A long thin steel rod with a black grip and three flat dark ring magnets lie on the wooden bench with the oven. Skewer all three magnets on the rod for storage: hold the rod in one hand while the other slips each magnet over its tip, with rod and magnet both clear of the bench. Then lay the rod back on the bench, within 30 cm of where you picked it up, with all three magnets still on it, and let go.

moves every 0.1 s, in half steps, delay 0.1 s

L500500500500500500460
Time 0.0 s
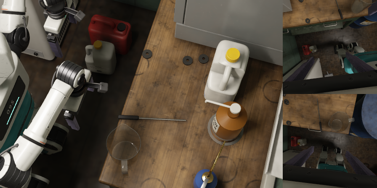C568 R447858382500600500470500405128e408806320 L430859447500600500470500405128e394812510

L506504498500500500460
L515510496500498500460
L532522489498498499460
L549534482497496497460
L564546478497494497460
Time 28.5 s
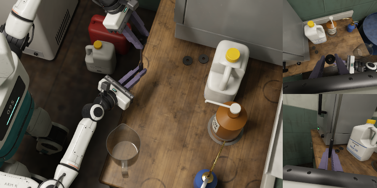C568 R496894435563526573576500435011e422877317 L496836432543588482461500408039e423809496

hold
L499508498
L499520498
L500540500
L500556500
L500570500
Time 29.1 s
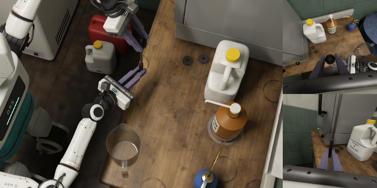C568 R495894435563526573576500435011e422877317 L496842431543588482461500408039e423811498

L498578501
L498582501e505540524
L498582501
L500578500
L500568500
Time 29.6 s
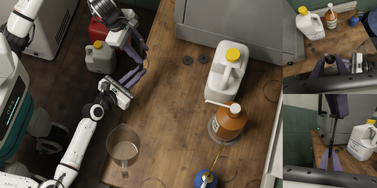C568 R496894435563526573576500435011e422877317 L496864431543588482461500408039e424821503

L498554501
L498540501
L500524500
L500514500500500500525
hold
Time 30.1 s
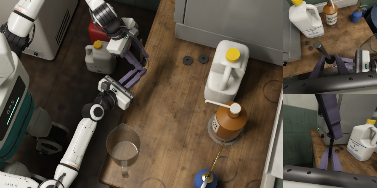C568 R496894435563526573576500435011e422877317 L496876431543588482461500408039e424825506

hold
hold
hold
hold
hold
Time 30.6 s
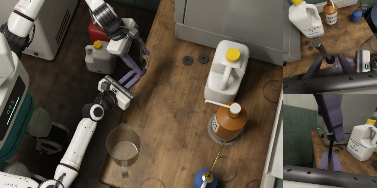C568 R496894435563526573576500435011e422877317 L495876431543588482461500408064e424826506

hold
L493496504
L483490507
L473486516
L468484526
L474494541501496502500
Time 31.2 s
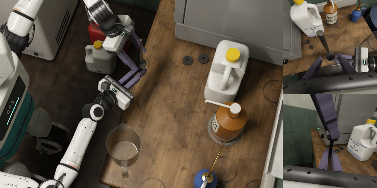C568 R495894435563526573576500435011e422877317 L491874434544588482461500408064e422827508

L487508558501490502500
L506528573501488502500
L522542585500486500500
L533550588500484500500
L536554585500482500500
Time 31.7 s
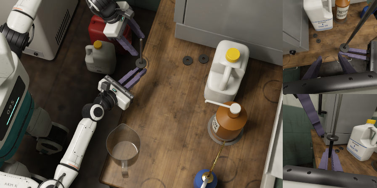C568 R496894435563526573576500435011e422877317 L493879453545588485470499405064e416841516

L544554569502482499500
L555554547502482499500
L569554518502484499500e532462483
L582554496502482499500e553440468
L588556479500482500500
